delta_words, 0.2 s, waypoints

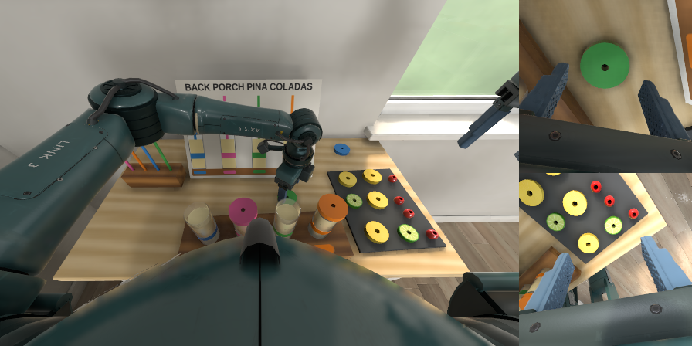R 413 202 230, 0 100 0, 90 0 -43, 72. L 86 416 290, -1 100 0, 57 1 82, 74. Base. Head 0 50. Camera 472, 0 77 64, 100 0 0

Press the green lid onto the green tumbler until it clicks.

R up 1 L down 22 tipaway 0 B501500500
